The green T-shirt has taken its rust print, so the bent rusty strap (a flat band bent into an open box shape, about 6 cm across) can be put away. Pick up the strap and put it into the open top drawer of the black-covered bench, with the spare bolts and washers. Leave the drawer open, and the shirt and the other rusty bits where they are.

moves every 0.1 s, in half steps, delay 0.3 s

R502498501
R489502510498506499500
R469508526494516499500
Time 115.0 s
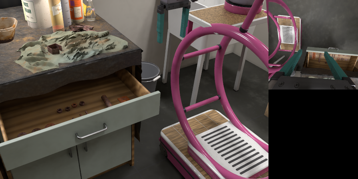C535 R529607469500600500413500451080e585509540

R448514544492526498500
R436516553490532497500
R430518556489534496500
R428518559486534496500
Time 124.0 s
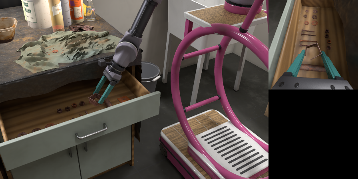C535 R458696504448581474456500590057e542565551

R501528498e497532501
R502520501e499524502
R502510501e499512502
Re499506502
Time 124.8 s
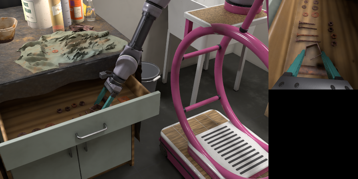C535 R459709504447581474456500590057e540579552

hold
hold
hold
hold
R502484501
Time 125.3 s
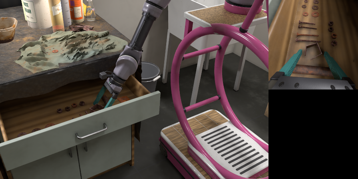C535 R459710504447581474456500590080e540580552

R502462501
R502432501
R501404498
R503390499
R503386499
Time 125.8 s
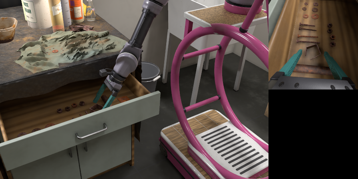C535 R459705504447581474456500590080e540576552

R502386501
R502384501
R502396501
R503412499
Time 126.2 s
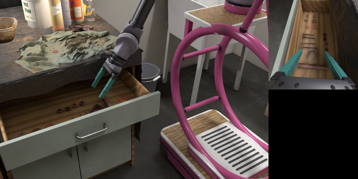C535 R459682504447581473456501590080e543557552

R502440501
R503470499
hold
hold
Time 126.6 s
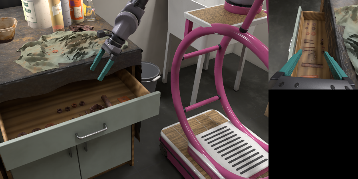C535 R459661504447581473456500590080e550539551

hold
hold
R500498500
R500500500
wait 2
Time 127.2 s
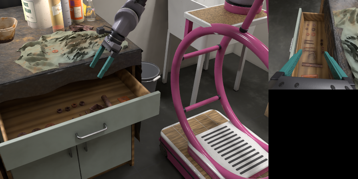C535 R459660504447581474456500590080e552537550

hold
hold
hold
hold
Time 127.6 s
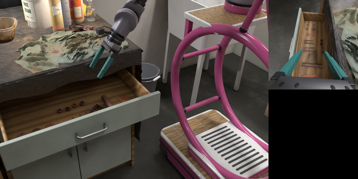C535 R459660504447581474456500590080e552537550

hold
hold
hold
hold
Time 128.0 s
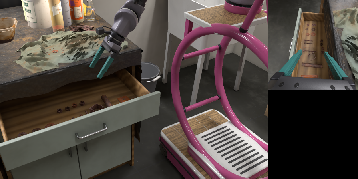C535 R459660504447581474456500590080e552537550

hold
hold
hold
hold
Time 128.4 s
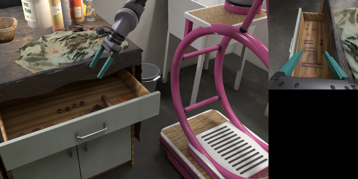C535 R459660504447581474456500590080e552537550

done
